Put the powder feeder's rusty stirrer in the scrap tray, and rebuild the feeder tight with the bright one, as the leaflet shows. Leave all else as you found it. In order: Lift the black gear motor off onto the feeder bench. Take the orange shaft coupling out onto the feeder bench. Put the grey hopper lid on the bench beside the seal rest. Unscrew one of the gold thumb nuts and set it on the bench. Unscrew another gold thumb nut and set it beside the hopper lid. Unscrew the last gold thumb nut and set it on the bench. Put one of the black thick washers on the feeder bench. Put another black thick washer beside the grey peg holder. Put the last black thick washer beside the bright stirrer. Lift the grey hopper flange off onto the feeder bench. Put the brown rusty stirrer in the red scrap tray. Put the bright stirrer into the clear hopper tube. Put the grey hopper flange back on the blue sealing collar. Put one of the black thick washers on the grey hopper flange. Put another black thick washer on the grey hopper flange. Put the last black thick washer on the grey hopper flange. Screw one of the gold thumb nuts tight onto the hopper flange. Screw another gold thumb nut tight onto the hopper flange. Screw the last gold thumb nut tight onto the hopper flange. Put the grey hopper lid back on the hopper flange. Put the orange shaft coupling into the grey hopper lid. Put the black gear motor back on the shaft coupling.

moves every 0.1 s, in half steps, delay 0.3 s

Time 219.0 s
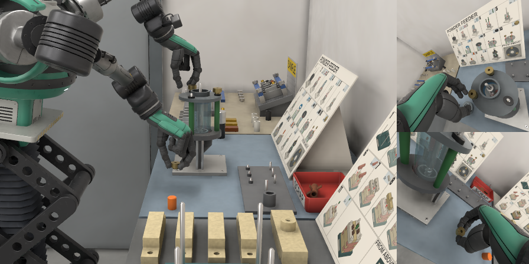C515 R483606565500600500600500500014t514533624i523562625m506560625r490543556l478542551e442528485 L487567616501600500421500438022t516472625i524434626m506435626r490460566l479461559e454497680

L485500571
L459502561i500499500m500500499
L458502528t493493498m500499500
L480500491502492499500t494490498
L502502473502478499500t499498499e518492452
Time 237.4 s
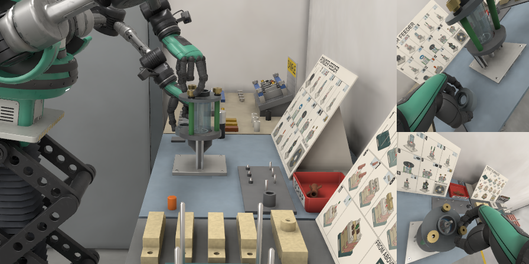C515 R489566594501600500579500439026t516529625i525570626m507569626r490540566l479539560e460500526 L485606644500600500406500534033t515484624i515419625m506455563r490458556l478458551e419532722

R529502556i500501500
R500498538500498497500t518506501i500501500
R481500505500486500500t512510499
R476502483502472499500t506504499
R480502478502464499500t504502500
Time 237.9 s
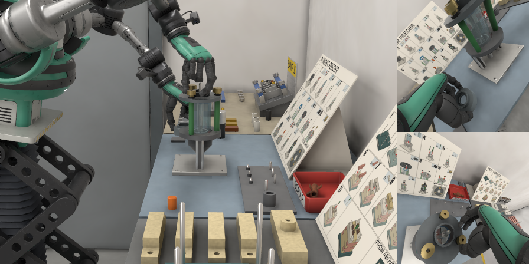C515 R496566595500600500579500439030t508521625i523565625m506565625r490540566l479539560e461501528 L484606644500600500406500534033t515484624i515419625m506455563r490458556l478458551e419532722

R486502483502464499500t499500500
R494500492500476500500t497499500
Rt495500500
Rt496500500
Rt498500500i500498500m500497500
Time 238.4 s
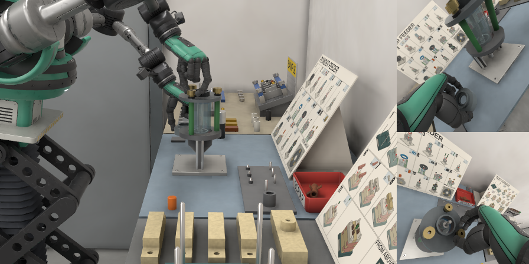C515 R492567593500600500591500459022t520529624i523566625m506565625r490540566l479539560e459501520 L484606644500600500406500534033t515484624i515419625m506455563r490458556l478458551e419532722

Ri500496500m500495500
R499500498i500496500m500495500
Ri500496500m500495500
Ri500496500m500495500
Ri500496500m500495500
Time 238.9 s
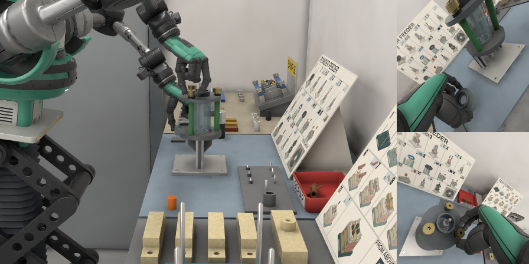C515 R492567593500600500593500462021t515527624i524564625m506563625r490540566l479539560e459502519 L484606644500600500406500534033t515484624i515419625m506455563r490458556l478458551e419532722

Rm500500499
Rt501512497i499496498m500495497r500500499l500501499
Rt502522493i498492497m499491495r500500497l500500498
Rt502525492i498490496m499488495l501500497
Rt501519494i499491497m499491496r500500497l501500497
Rt501519494m500491496r500500497
R500498500500504500500r500500497l500500498
